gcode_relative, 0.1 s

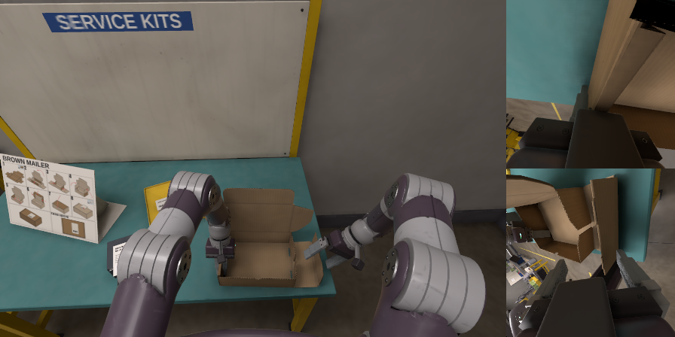R 398 -208 115, -10 60 -79, -1 -80 -60, 94. L 397 119 23, -35 0 -94, -1 -100 0, 13. Base. Camera 24 1 891, 71 1 -70, 2 -100 0

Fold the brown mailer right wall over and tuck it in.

T1 G91 G1 X-0.4 Y4.7 Z-16.7 A2.3 B-1.0 C-0.9 S94.0
T2 G91 G1 X0.0 Y0.0 Z0.0 A0.0 B0.0 C0.0 S6.6
